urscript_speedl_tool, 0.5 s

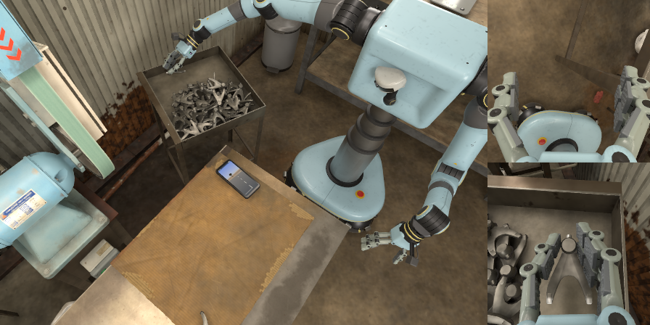R -289 1038 1088, -66 56 -50, -61 0 79, 20. L 499 1066 286, -37 91 -19, -89 -29 35, 104. Camera 1067, 4 86 51, 100 -4 0

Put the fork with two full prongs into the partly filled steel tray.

speedl(in_tool([-0.056, 0.000, 0.027, -0.08, -0.01, 0.06]), a=5) # right
rq_move(255) # right
speedl(in_tool([0.000, 0.000, 0.000, 0.00, 0.00, 0.00]), a=5) # left
rq_move(0) # left
